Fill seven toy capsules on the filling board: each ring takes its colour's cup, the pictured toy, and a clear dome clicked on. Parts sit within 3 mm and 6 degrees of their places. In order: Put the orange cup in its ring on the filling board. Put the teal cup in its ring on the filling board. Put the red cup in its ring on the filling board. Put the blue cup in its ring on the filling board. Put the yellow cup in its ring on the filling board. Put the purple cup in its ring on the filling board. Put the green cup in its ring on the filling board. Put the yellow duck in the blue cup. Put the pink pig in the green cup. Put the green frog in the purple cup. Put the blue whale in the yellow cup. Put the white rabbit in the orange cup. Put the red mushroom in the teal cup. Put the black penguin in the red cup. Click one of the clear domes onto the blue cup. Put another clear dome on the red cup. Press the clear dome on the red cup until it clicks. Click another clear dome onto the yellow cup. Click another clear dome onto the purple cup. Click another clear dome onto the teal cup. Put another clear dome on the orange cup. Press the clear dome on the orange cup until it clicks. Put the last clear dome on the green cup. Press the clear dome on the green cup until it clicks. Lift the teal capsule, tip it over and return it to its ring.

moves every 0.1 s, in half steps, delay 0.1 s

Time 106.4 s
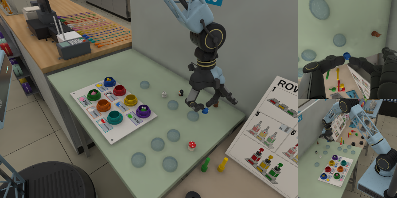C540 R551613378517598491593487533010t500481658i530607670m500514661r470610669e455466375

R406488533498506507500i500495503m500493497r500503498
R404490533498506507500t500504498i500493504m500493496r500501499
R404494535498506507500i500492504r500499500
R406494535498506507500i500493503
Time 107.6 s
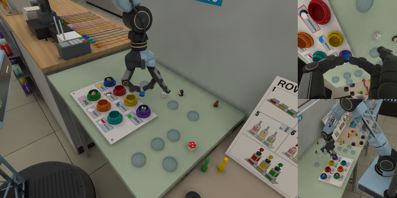C540 R491613399505599487597498522010t500481658i530597675m500514661r470604673e424449391

R456518514t500502499i500507497m500496498r500509494
R473518509i500509496r500510493
R487514504i500507496
R494508502i500505497r500506496
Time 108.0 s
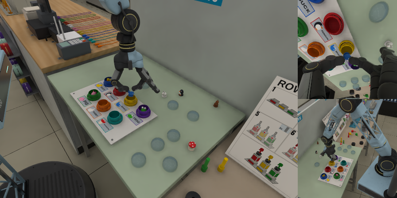C540 R483617402504599486598499521010t500480658i530606671m500514661r470611668e422449394

hold
Ri500503498
hold
hold
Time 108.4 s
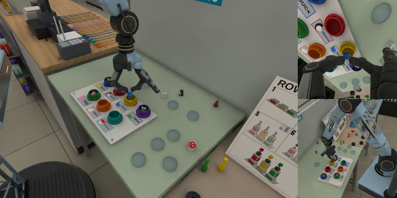C540 R482617402503599486598499521010t500480658i530610668m500514661r470616665e423449394

R500516500
R503530501
R503534503
R503526501
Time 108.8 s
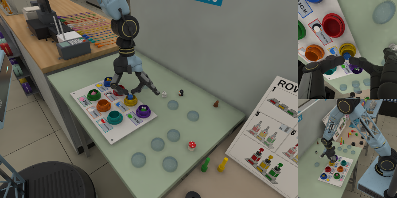C540 R483623402503599486598500521010t500480658i530610668m500514661r470616665e426453396

R500518500
R500512500
R500506500
R500502500
